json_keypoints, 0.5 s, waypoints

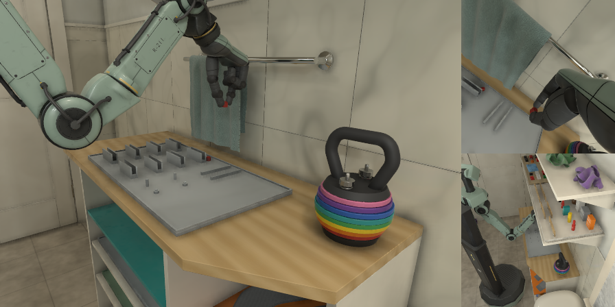R 491 -390 244, 5 -2 -100, 77 -63 5, 3, tips 19 39 148, 22 68 150, 8 54 76, -13 51 67. Base. Camera -331 -515 345, 95 13 -29, 14 -99 1
{"arm": {"points": [485.6, -386.8, 363.9, 482.4, -382.2, 243.4, 500.4, -397.1, 244.6], "thumb": [19.2, 38.5, 148.4], "index": [21.7, 68.0, 150.0], "middle": [8.5, 54.1, 75.9], "ring": [-13.3, 51.1, 67.0]}, "base": [0.0, 0.0, 0.000]}

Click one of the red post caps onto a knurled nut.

{"arm": {"points": [370.3, -501.5, 370.8, 369.1, -497.7, 250.5, 375.4, -517.2, 251.5], "thumb": [20.4, 49.2, 145.9], "index": [23.7, 58.2, 147.0], "middle": [8.4, 53.6, 76.1], "ring": [-13.3, 51.1, 66.9]}, "base": [-0.1, 0.0, 0.000]}
